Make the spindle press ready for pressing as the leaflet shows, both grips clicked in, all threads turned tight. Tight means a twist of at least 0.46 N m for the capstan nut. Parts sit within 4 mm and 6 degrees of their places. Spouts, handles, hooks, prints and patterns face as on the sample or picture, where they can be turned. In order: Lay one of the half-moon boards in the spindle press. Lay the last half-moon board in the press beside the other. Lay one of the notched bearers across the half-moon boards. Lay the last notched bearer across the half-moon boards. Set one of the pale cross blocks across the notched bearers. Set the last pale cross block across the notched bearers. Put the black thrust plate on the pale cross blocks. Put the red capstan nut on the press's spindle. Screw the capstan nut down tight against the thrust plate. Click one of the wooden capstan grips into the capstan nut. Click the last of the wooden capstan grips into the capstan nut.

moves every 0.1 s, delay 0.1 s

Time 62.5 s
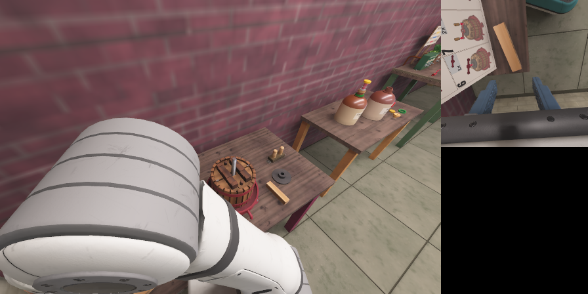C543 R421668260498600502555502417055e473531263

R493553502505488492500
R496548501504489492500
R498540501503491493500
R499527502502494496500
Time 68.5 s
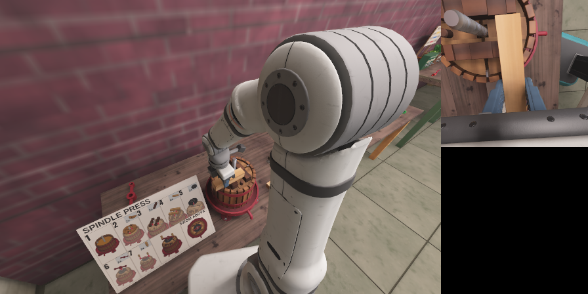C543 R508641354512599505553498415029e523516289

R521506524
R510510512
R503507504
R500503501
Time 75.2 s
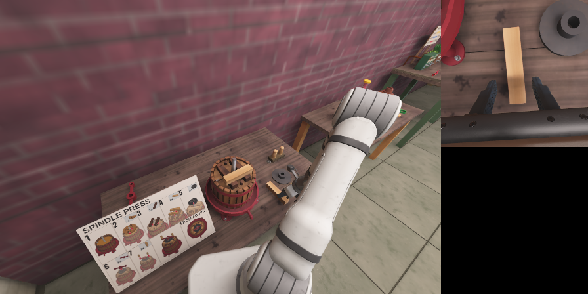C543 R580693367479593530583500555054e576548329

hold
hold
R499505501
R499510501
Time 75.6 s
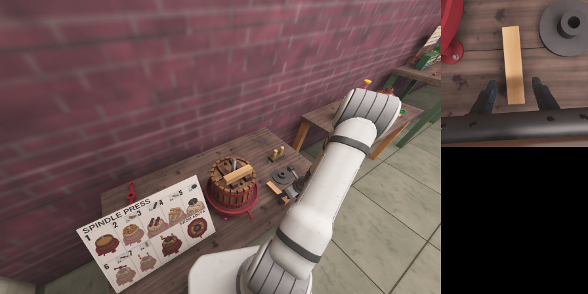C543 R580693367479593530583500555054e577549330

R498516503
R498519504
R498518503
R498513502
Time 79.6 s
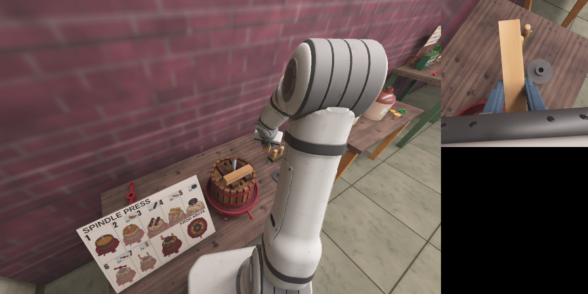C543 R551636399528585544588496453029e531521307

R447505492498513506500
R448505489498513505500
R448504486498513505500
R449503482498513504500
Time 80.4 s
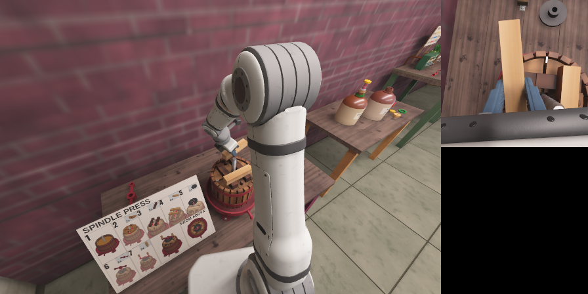C543 R505639385533590527561501421029e513522306

R494505477495511503500
R504509485496507503500
R505511493498503501500
R502508499
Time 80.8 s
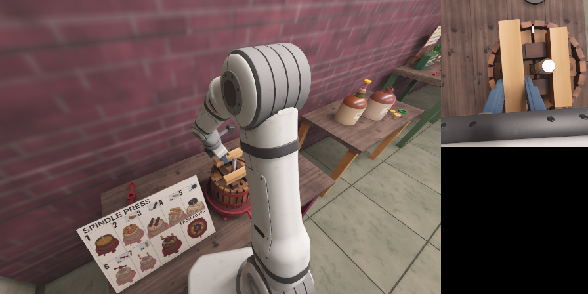C543 R504642378533593519552499415029e512523307

hold
hold
hold
hold
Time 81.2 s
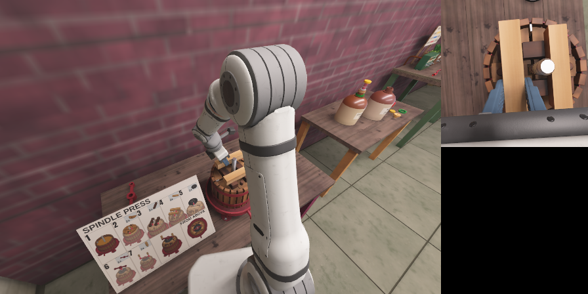C543 R504643378533592518552498415029e512523307

R501505498
R501510497
R501511498
R500509499
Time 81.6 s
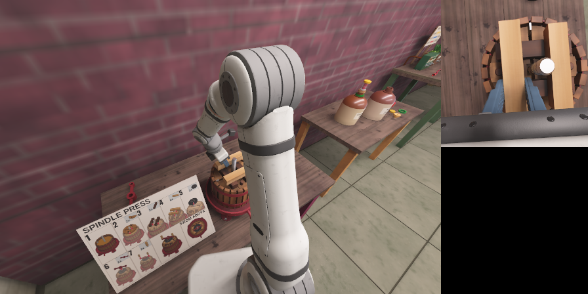C543 R505647377533592518552498415029e512524309

R500507500
R500506500
R500505500
R500504500
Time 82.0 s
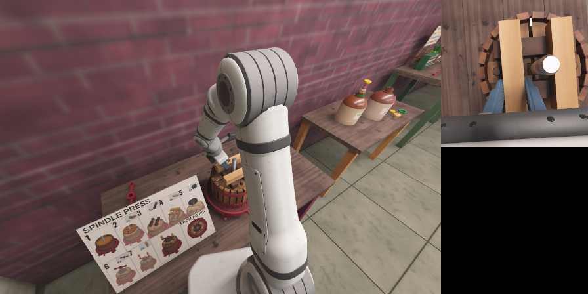C543 R505649377533592518552498415029e511525311

R500502500
hold
hold
R500502500500500500510
R500502500500500500508
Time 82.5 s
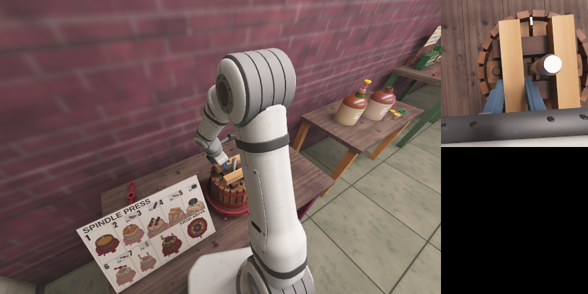C543 R504650377533593519552499415031e510525311

hold
hold
hold
hold
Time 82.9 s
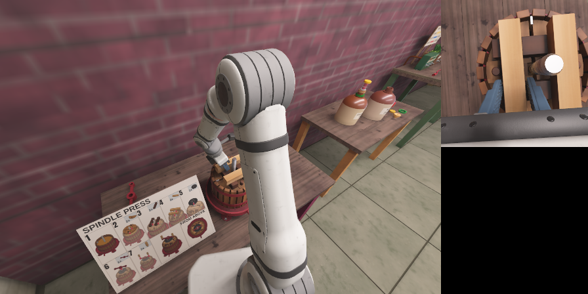C543 R504650377533593518552498415037e510525311

hold
hold
R500493500
R501485500
R503475503
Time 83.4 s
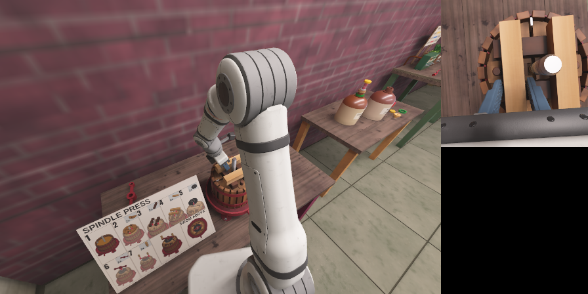C543 R505646377533593518552498415037e511524309

R506470509501499500500
R515479524501496499500
R526492537502494499500
R537500539501493500500
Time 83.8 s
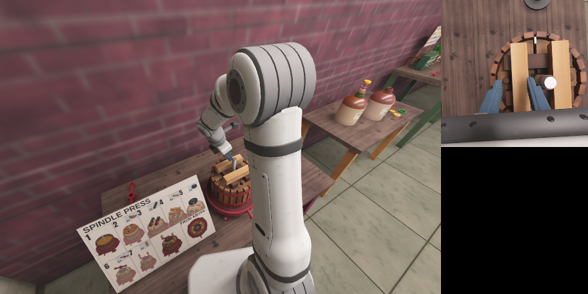C543 R513639389532592522557500418037e516523309

R544500532501492501531
R549499522500492503500
R552500516500491505500
R552502515501490508500
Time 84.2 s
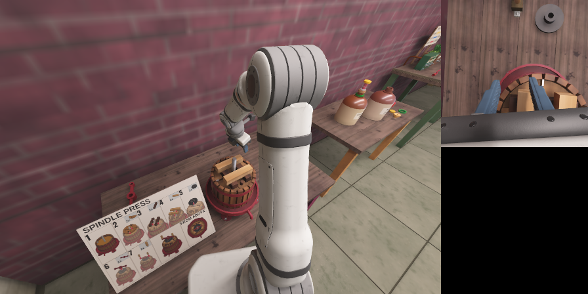C543 R533640398523594525567503426057e525523313

R549503513502489510500
R538506510504490509500
R527509507505491506500
R523509506507492503500
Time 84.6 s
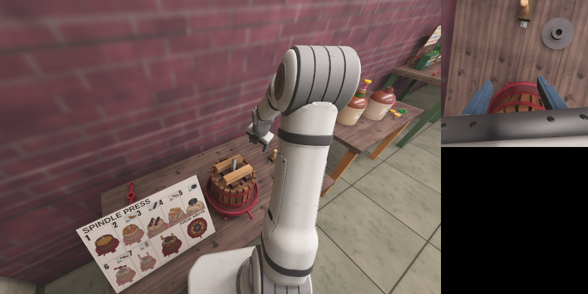C543 R548643402507594533575516436068e535524314

R527510506508494500500
R535518504507494497500
R540529503505494493500
R539538501504494491500
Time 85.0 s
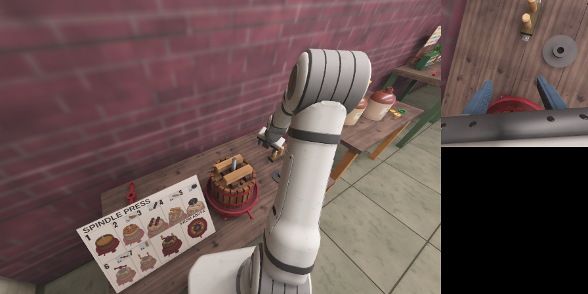C543 R563652404509590542582518445068e542527319

R535543499503495491500
R532546497502496492500
R530548496500496492500
R530548495500496492500
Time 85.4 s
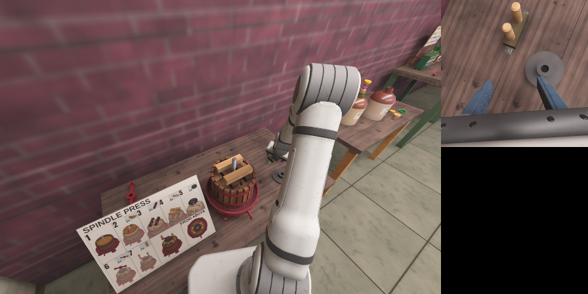C543 R574670403515588545586511451068e550538331

R530546494500496492500
R527543495499497493500
R524538496499497494500
R517527497500498496500
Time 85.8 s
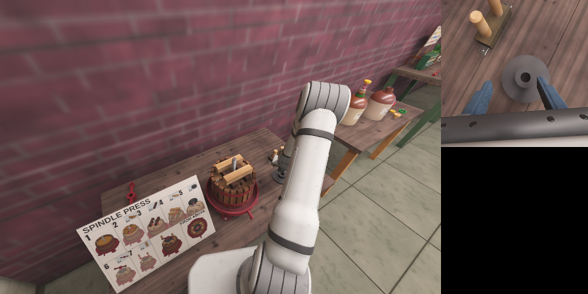C543 R586688401521587545589501455068e560551341

R510516498500498498500
R504507499500499499500
hold
hold
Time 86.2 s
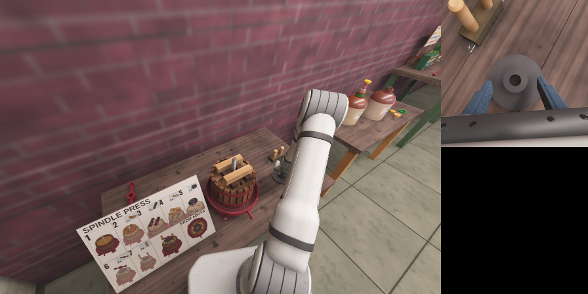C543 R589693401522586545590500457068e562555344

hold
R501504501
R502509503
R503516505
R503519506
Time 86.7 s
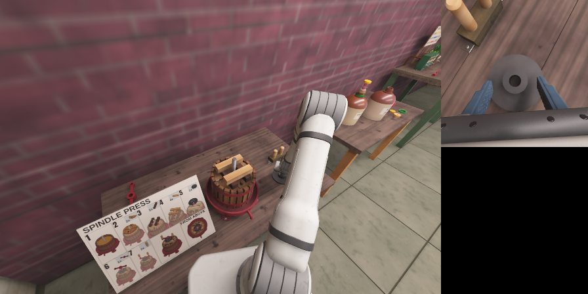C543 R589696402522586545590500457068e563558346

R503517505
R502512504
R501506501
hold
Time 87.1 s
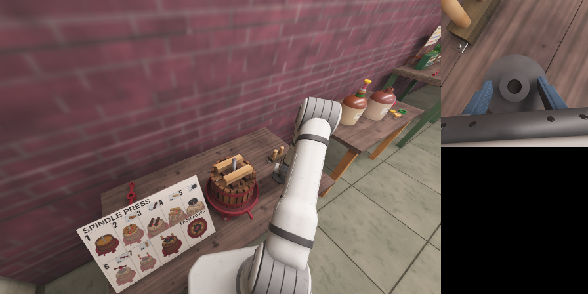C543 R590702404522586545590500457068e564563348

R500500500
R500500500500500500460
R500500500500500500460
R500500500500500500460
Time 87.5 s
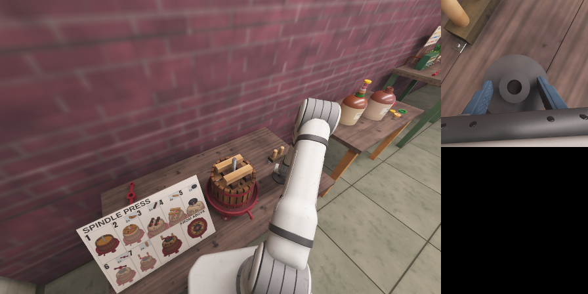C543 R590702404522586545590500457057e564563349

R500500500500500500460
R500500500500500500460
R500499500500500500460
R500499500500500500490
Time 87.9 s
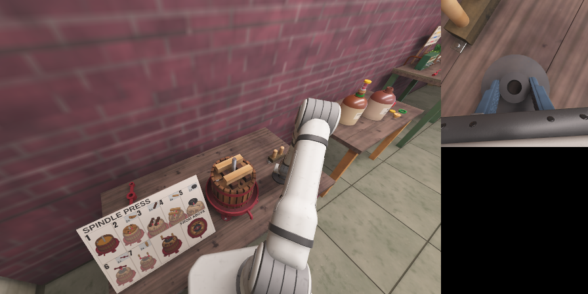C543 R590702404522586545590500457044e564563348

R500499500500500500490
R500499500500500500490
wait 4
R500493499
R500485499
R498471499500498499500
R494459497499496499500
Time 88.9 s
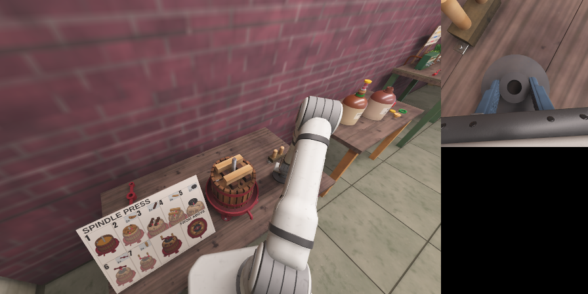C543 R589694403522587545591499459044e563559346

R489451495497493498500
R485448493496489497500
R482448493495487497500
R481448492495486497500
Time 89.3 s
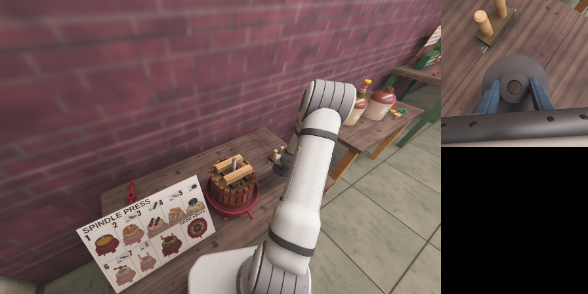C543 R584676401518589543596494471044e556542334

R481447493496486497500
R482447492497486497500
R482447492497486497500
R481447492497485498500
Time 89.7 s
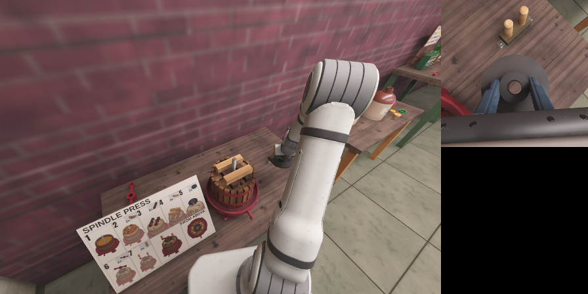C543 R577655398513590541599489492044e549529319

R480447493497483501500
R480449494499483504500
R483459494501485505500
R485470495502488505500
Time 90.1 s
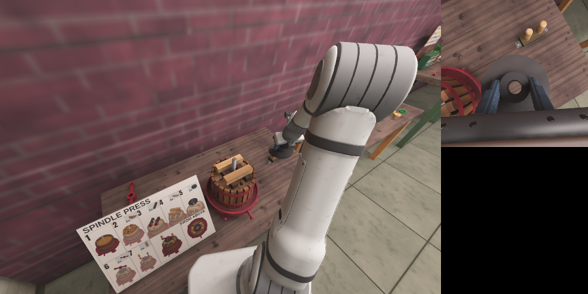C543 R568635395499591540599494515044e544521304

R486475496504489505500
R484475496505488505500
R474476491505486504500
R462478486504484503500
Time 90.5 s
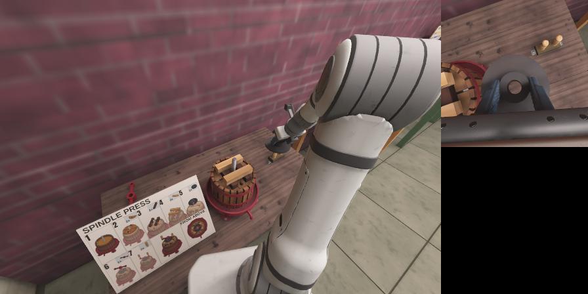C543 R558624392483588545593500536044e541518296

R453485481503483502500
R450492479502483501500
R449497478501484501500
R448498478500484501500
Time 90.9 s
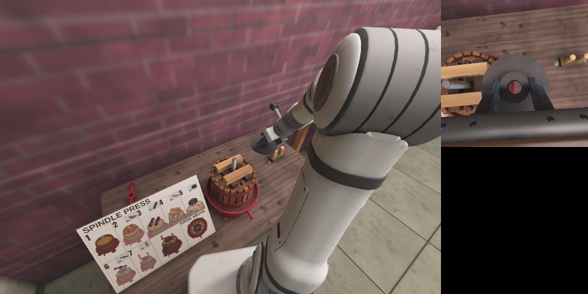C543 R540621384473587542584500555044e536515287

R448499478500484501500
R449499478500485501500
R455499480500486500500
R464499483500488500500
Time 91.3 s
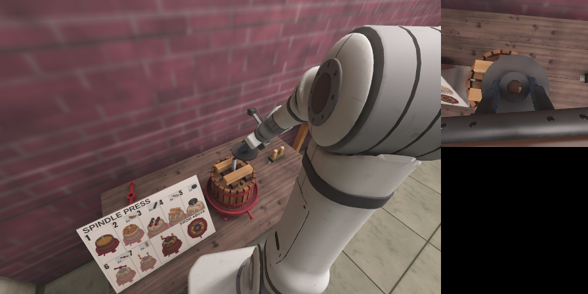C543 R519621375464586535570500572044e532514281

R478504490500493500500
R490508495500497501500
R497506498
hold
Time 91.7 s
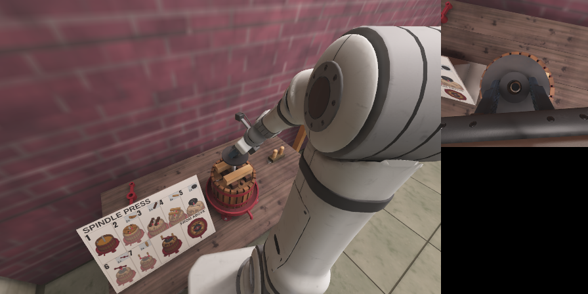C543 R512624372461586532564501576044e531514282

hold
R501501500
R501505501
R501506500
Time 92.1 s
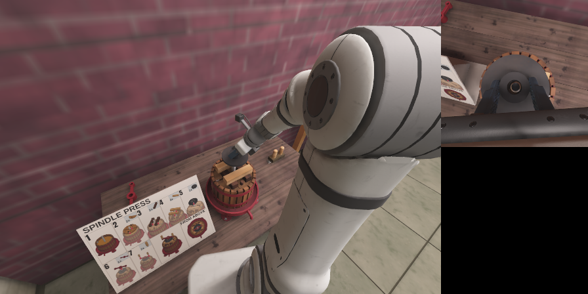C543 R513626373461586532564501576044e531514283

R500505500
R500505499
R500507499
R501511499
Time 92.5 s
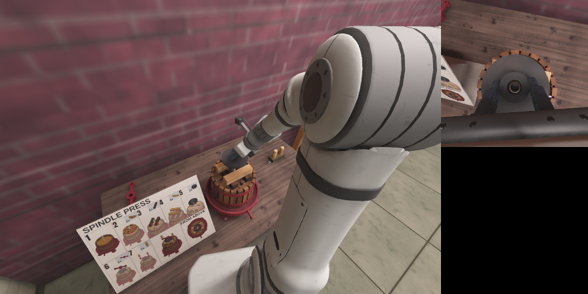C543 R512629373461586532564501576044e532514286

R501515500
R501516500
R500516499
R500515499
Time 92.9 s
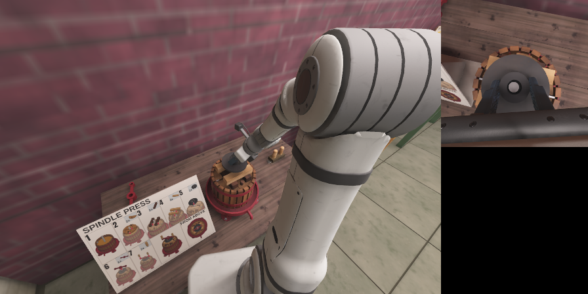C543 R512637373461586532565501576044e532516292

R501513499
R501509499
R501506499
hold
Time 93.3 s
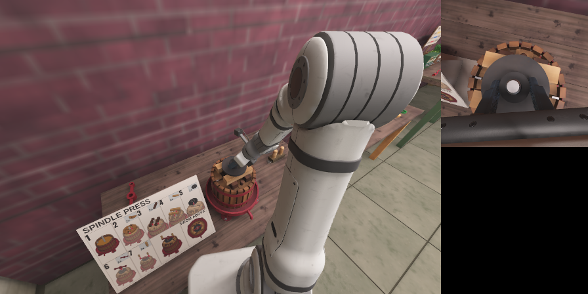C543 R512641373460586532564501576044e532517297

R500500499
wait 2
R500502500500500500510
R500502500500500500508
hold
R500501500
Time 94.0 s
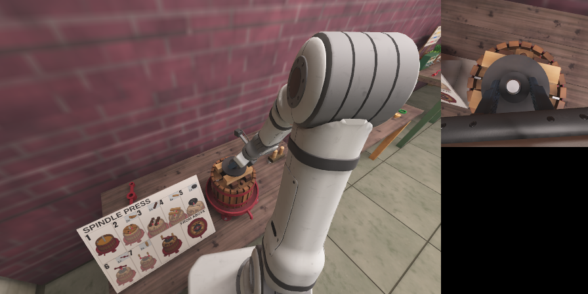C543 R512642373460586532565501576052e532517297

hold
hold
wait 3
R500494499
R499487499500500501500
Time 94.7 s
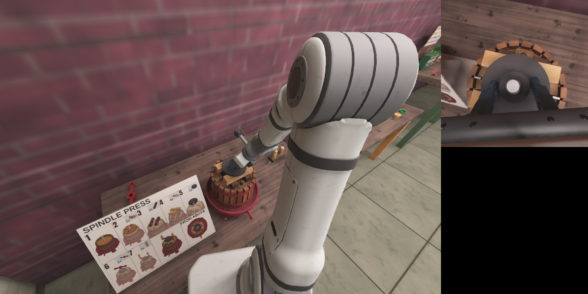C543 R512641373460586532564501576052e532517296

R497476501
R493473505499501499500
R479487512496502499500
R464506517494503499500
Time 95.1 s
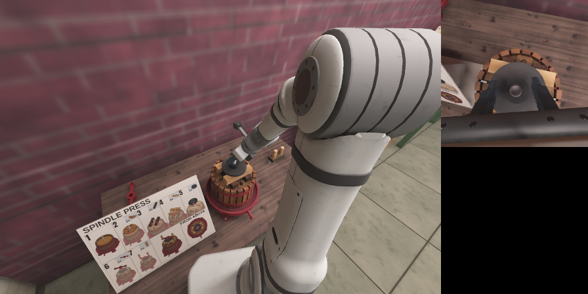C543 R508633375461587531566502575052e531516292

R454518520494504499500
R451520517495504500500
R450519513495504500500
R450519511496503500500
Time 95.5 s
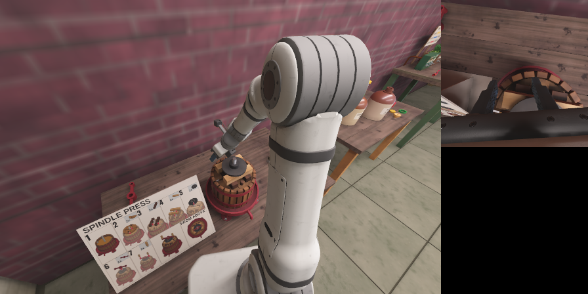C543 R488641382464590525570508571052e523520304

R449519509496503500500
R448518506495503501515
R448518504495503501500
R447519503495503501500
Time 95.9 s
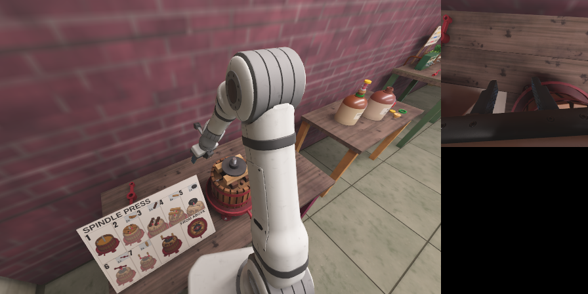C543 R467649385466592521573512567055e511526314

R447519500495503501500
R448519498494503501500
R449520496494502500500
R449521495494502499500
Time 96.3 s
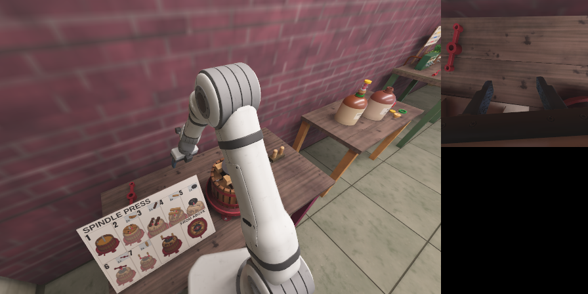C543 R442659384467593513576518563067e497535321

R449521493493503499500
R450522492493503499500
R451522491493503498500
R452523490493503496500
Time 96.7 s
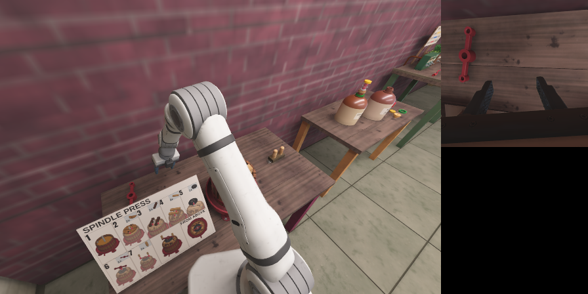C543 R421668381471596505579521557067e483546325

R452524489494504495500
R453525488494505495500
R454525488495505494500
R455526487495506492500
